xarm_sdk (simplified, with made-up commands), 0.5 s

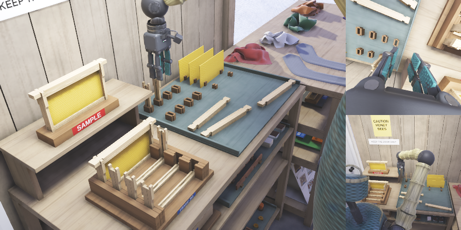R 789 -114 1089, -1 1 -100, -2 100 1, 36. Base. Camera 83 707 1614, 53 -65 -55, -80 -60 -5
arm.set_servo_cartesian([789.2, -114.2, 1088.9, 179.4, -0.5, -178.9])
arm.set_gripper_position(271)
base.move(0.0, 0.0, 0.0)

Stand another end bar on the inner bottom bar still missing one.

arm.set_servo_cartesian([880.6, -194.8, 1076.5, 179.9, -0.3, -178.5])
base.move(-0.1, 0.0, 0.0)
